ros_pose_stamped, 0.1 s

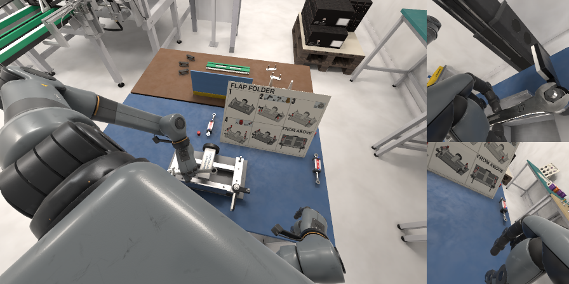R 322 -143 128, 0 -1 -100, 100 -8 0, 12, tips 17 27 124, 25 66 125, 6 44 74, -13 40 67. L 265 269 81, 11 -17 -98, 63 77 -7, 5, tips 17 -30 107, 25 -58 108, 6 -45 64, -14 -43 57. Base. Head 36 58. Camera 106 41 743, 43 31 -85, 59 -81 0
right_pose: {position: {x: 0.3217, y: -0.1426, z: 0.1281}, orientation: {x: 0.734, y: 0.679, z: -0.002, w: 0.004}}
right_gripper: {position: 0.0118}
right_thumb: {thumb_x: 0.0168, thumb_y: 0.0267, thumb_z: 0.1235}
right_index: {index_x: 0.0252, index_y: 0.0662, index_z: 0.1251}
right_middle: {middle_x: 0.0056, middle_y: 0.0439, middle_z: 0.0745}
right_ring: {ring_x: -0.0131, ring_y: 0.0403, ring_z: 0.0666}
left_pose: {position: {x: 0.2653, y: 0.2687, z: 0.0813}, orientation: {x: 0.333, y: 0.937, z: -0.064, w: 0.081}}
left_gripper: {position: 0.0052}
left_thumb: {thumb_x: 0.0167, thumb_y: -0.0298, thumb_z: 0.1074}
left_index: {index_x: 0.0250, index_y: -0.0583, index_z: 0.1084}
left_middle: {middle_x: 0.0056, middle_y: -0.0447, middle_z: 0.0635}
left_ring: {ring_x: -0.0136, ring_y: -0.0432, ring_z: 0.0565}
base: {forward: 0.0000, left: 0.0000, turn_left: 0.000}
head: {pan: 0.626, tilt: 1.012}

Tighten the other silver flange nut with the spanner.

right_pose: {position: {x: 0.3217, y: -0.1430, z: 0.1281}, orientation: {x: 0.734, y: 0.679, z: -0.002, w: 0.004}}
right_thumb: {thumb_x: 0.0169, thumb_y: 0.0268, thumb_z: 0.1235}
right_index: {index_x: 0.0253, index_y: 0.0663, index_z: 0.1245}
right_middle: {middle_x: 0.0056, middle_y: 0.0438, middle_z: 0.0739}
right_ring: {ring_x: -0.0133, ring_y: 0.0399, ring_z: 0.0660}
left_pose: {position: {x: 0.2590, y: 0.2642, z: 0.0812}, orientation: {x: 0.372, y: 0.923, z: -0.067, w: 0.078}}
left_gripper: {position: 0.0000}
left_thumb: {thumb_x: 0.0178, thumb_y: -0.0353, thumb_z: 0.1059}
left_index: {index_x: 0.0250, index_y: -0.0528, index_z: 0.1050}
left_middle: {middle_x: 0.0056, middle_y: -0.0447, middle_z: 0.0634}
left_ring: {ring_x: -0.0135, ring_y: -0.0433, ring_z: 0.0565}
